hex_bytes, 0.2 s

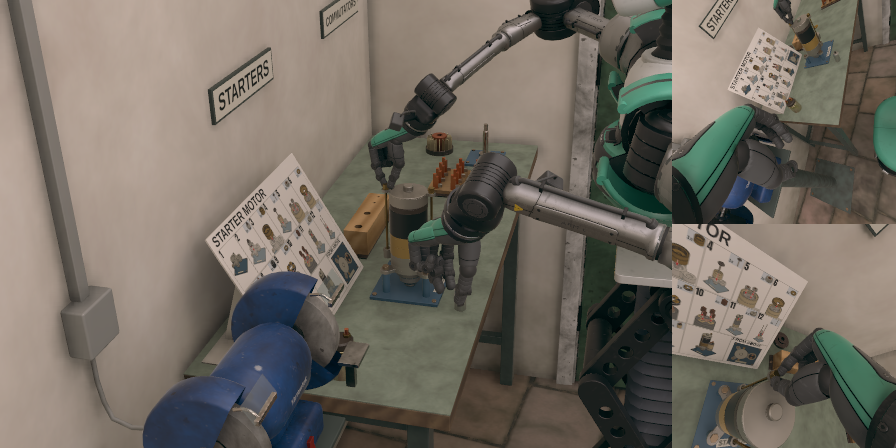R 67 715 1664, 0 100 0, -78 0 62, 0, tips 19 38 124, 16 55 125, 7 45 63, -10 43 56, -22 42 51. L 125 612 1047, 0 100 1, 38 1 -92, 24, tips 15 -27 124, 23 -67 125, 6 -66 125, -10 -41 66, -21 -39 60. Base. Camera 956, -2 44 90, 100 5 0

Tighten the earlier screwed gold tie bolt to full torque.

7FA7FF7FB7FE7EE7C3FFF7E177F8567E686B83B800800800800800800800800800800800800800800800BE8800800800800800800800800800800800800800800800800800800
